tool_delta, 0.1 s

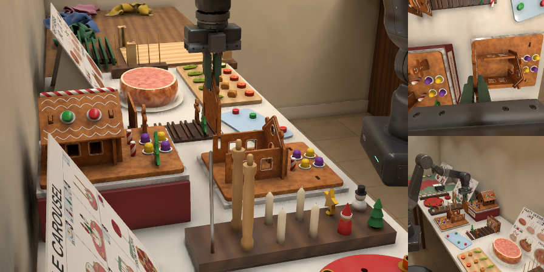R 16 360 1099, -1 100 1, 97 0 25, 6. Base. Camera 580, 0 40 91, 100 0 0

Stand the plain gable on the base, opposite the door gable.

R467516499500499500501 B500500500
